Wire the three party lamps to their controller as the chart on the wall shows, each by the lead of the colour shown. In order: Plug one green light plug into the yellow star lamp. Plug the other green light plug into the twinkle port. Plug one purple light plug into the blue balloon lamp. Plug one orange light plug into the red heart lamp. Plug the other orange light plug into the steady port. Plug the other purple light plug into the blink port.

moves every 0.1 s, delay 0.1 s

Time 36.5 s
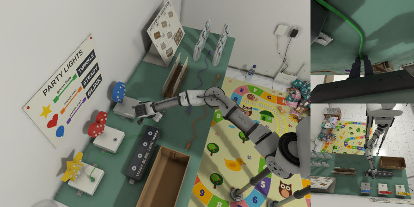C554 R514774434545577546429500570012e572694403

R500458498492496509500e526466512
R500463495485494516500e542469520
R500472492480492521500e554478525
R500478489477492523500e556491525
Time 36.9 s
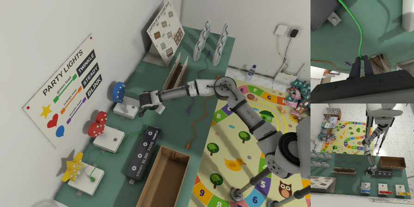C554 R514757432527590535424497565012e588681410

R498482485475494523500e553503522
R498486482474497523500e549514520
R498489480473501523500e546523518
R498492479473504522500e544530515
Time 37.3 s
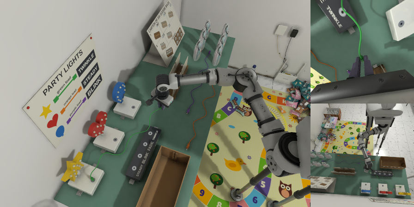C554 R513751426498600506421494561012e604682417

R497494478474508522500e542536512
R497496477475512521500e541541509
R498498476476514521500
R498500475478515521500e542545501
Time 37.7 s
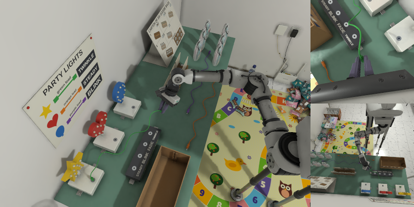C554 R512748415461587469432495573012e627701423

R497506477482514518500e539541497
R497515479487512514500e528536495
R498520484492507509500
R499518490497503504500
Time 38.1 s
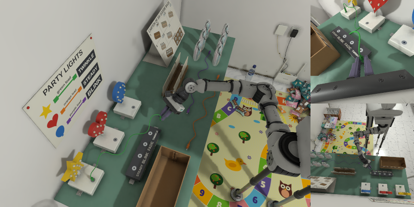C554 R511752405436566461448500585012e639716421

R499511495
R500505498
hold
hold
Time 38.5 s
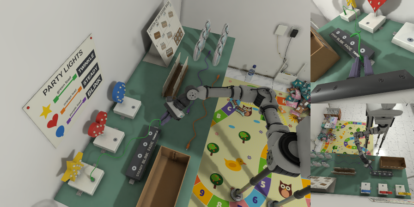C554 R511756404434564461449500586012e640718421

hold
hold
hold
R494501497
